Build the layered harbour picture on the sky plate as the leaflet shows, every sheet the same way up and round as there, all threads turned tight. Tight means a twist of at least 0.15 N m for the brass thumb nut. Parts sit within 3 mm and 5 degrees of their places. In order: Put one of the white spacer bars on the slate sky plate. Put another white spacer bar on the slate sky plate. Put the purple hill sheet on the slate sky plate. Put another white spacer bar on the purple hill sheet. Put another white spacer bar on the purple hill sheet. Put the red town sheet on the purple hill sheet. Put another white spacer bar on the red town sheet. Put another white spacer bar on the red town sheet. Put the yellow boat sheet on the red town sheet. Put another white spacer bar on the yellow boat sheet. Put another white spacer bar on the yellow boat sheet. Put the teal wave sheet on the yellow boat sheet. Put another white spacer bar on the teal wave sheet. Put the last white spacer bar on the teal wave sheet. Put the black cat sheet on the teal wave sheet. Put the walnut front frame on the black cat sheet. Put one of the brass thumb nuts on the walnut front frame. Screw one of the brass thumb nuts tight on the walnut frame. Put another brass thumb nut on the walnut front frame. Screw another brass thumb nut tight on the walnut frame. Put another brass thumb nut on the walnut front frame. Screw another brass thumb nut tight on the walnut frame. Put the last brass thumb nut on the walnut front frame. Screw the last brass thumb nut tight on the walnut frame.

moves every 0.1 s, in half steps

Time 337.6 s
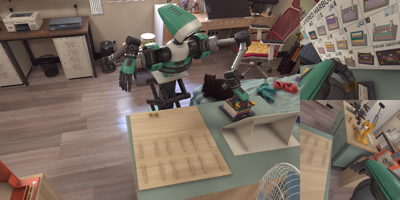C542 R473654461500600500474500403096t515488623i521606624m504606625r487607622l472604602e427662522 L637707468500600500434500575017t516469624i524438625m506437625r490460558l479460553e657633558

L504500502500594500500
L504500502500592502500t499489497r500499499l500499499e532524558
L504500502500588502500
L504500500500584502500
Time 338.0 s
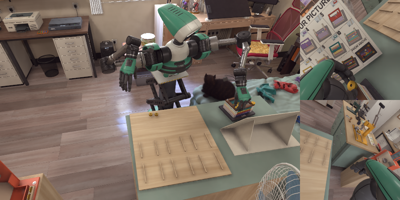C542 R473654461500600500474500403096t515488623i521606624m504606625r487607622l472604602e427662522 L638707468501600500493500600017t516468624i524437625m506436625r490459557l478459552e664638570

L504500500500582502500t498490497m500506498r499499499
L502500500500580502500e514562501
L502500500500582502500
L504500500502588502500
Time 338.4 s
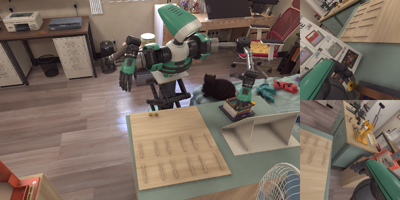C542 R474654461500600500474500403096t515488623i521606624m504606625r487607622l472604602e427662522 L638707468501600500550500587017t515468624i524437625m506436625r490458556l478459551e667648571

L502500500502594502500
L502500500502602502500e475528428
L502500500502612502500
L502498498502618502500
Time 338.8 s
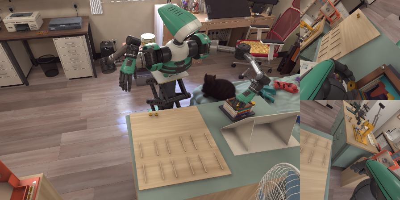C542 R473654461500600500474500403096t515488623i521606624m504606625r487607622l472604602e427662522 L639707468501600499596499529017t515468624i524437625m506436625r490458556l478459551e662655557

L500500498502620502500e419512382
L500498498502614502500
L500498500504608500500
L498498500504576500500
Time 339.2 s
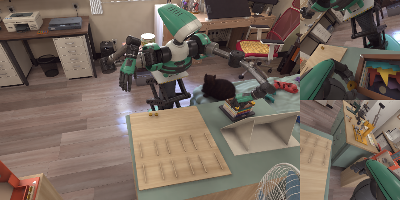C542 R473654461500600500474500403096t515488623i521606624m504606625r487607622l472604602e427662522 L639707468500600499588500452017t515468624i524437625m506435625r490458556l478459551e644657535

hold
hold
hold
Lt499491498r500499499
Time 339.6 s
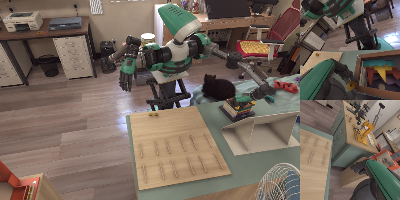C542 R474654461500600500474500403096t515488623i521606624m504606625r487607622l472604602e427662522 L638707468500600500584500446017t515468624i524437625m506436625r490458556l478459551e639657531

L498498500502496498500t500496499i500502499m500503499
L498496500500466498500t501500500i500499500m500499500r500501500
L500494502500430500500t500501500r500501500e577490563
L502494504498402502500t500501500i500498500m500497500
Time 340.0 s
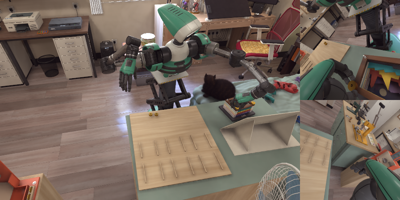C542 R473654461500600500474500403096t515488623i521606624m504606625r487607622l472604602e427662522 L638706468501600500597499476020t515470624i524435625m506435625r490458556l478459551e646656537

L500496504498388502500t500502500i500498500m500497500
L498498502498382502500t500503500i500497500m500496500e580486615
L498498502498380502500m500498500
L498498502498384502500t500503500r500501504l500501503
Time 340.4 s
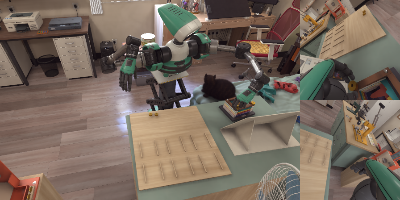C542 R473654461500600500474500403096t515488623i521606624m504606625r487607622l472604602e427661522 L638706468501600501583499556026t515473624i524432625m506431625r490458556l478459551e663653559

L498500502498388502500e530468582
L500500500498398500500t500502500r500501507l501503504
L500500500498410500500l501501504e505450536
L498498500498416500500r500500504l501501504
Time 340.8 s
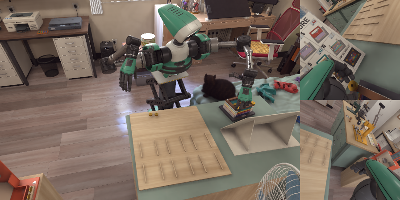C542 R474654461500600500474500403096t515488623i521606624m504606625r487607622l472604602e427662522 L638706468500600501527499596028t515475624i524432625m506431625r490460563l479461557e666646571

L498500502498416500500r500500502e494470504
L498502500498416498500r500500502l500500502e499506488
Re500502498 L500502498500412498500e496516472
L502500498500398498500
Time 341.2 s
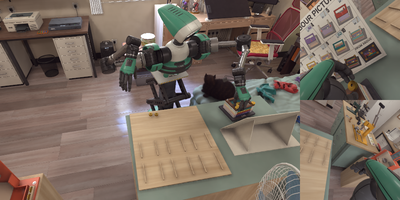C542 R474654461500600500474500403096t515488623i521606624m504606625r487607622l472604602e427662522 L638706469499600500466499594028t515475624i524432625m506431625r490460566l478461559e666644570

L502498498500386498500
L498498498500382498500e451478409
L498500498500380498500
L500500498502380498500e431484403
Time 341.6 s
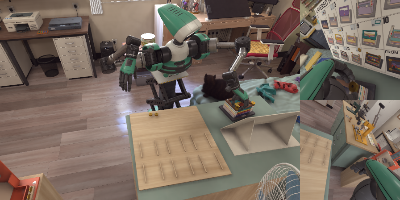C542 R473654461500600500474500403096t515488623i521606624m504606625r487607622l472604602e427662522 L638706468499600499407499537028t515475624i524432625m506431625r490460566l478461559e657641554

L500502500502380498500
L498498498502380498500e426510415
L496500500502380500500e422510423
L498500500502380500500e415498434
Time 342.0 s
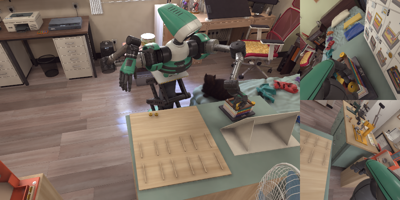C542 R473654461500600500474500403096t515488623i521606624m504606625r487607622l472604602e427661522 L638706468500600500411499454028t515475624i524432625m506431625r490460566l478461559e643641537

L498502500502382500500
L498500498500388500500e436534452
L500504500500404500500e441526460
L502500500500442500500
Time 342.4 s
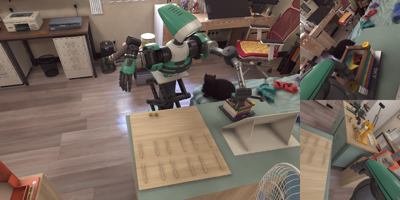C542 R474654461500600500474500403096t515488623i521606624m504606625r487607622l472604602e427662522 L638707468501600500466500406028t515475624i524432625m506431625r490460566l478461559e629646526

L500498500
hold
hold
Lt500497500i499503500m500503500
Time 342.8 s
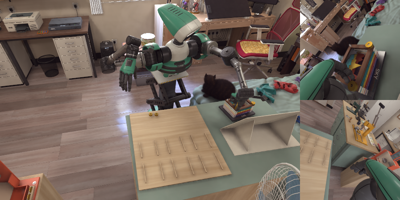C542 R473654461500600500474500403096t515488623i521606624m504606625r487607622l472604602e427662522 L638707468500600500470500405028t515475624i524432625m506431625r490460566l478461559e627647525

Lt500495500i499505500m500505500
hold
L500498502500506500500t500496500i500502500m500505500
L500498502500534500500t500496500i500499500m500505500
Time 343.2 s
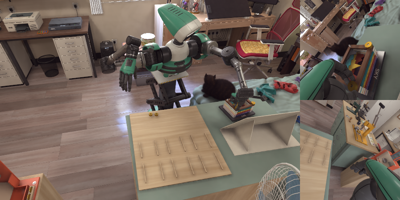C542 R473654461500600500474500403096t515488623i521606624m504606625r487607622l472604602e427662522 L638707468500600500466500406020t515470624i524435626m506436625r490460566l478461559e627646526

L500500500500568500500t500499500i500501500m501500500e524452524
L500500502500596500500t500495498i500504499m500501499r500500499
L502500502500612500500t501491497i499507499m500504498r500500497l501500497
L502500502500618500500t501488496i499506498m500506497e548440557
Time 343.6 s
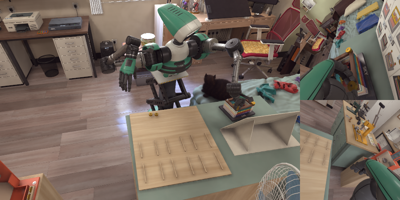C542 R473654461500600500474500403096t515488623i521606624m504606625r487607622l472604602e427662522 L638707468500600500413500451017t515469624i523437625m506437625r490460564l479461558e634636533

L502500502502618500500r500500497
L502500504502614498500t501487497i500505499r500500497l501499498e567478569
L502500502500610500500m500505499l501499498
L502500502500606500500r500500497l500500498
